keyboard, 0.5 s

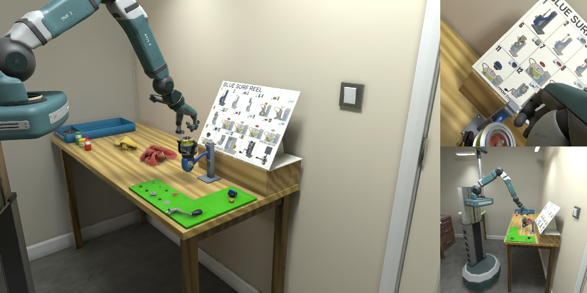R -129 368 1321, 0 100 0, 72 0 70, 18, tips 17 24 107, 17 70 108, 6 44 73. Base. Camera 1391, 0 30 95, 100 0 0

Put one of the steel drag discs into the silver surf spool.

> a1 r3 s22 e2 z3 thumb 0 -2 0 index 0 2 0
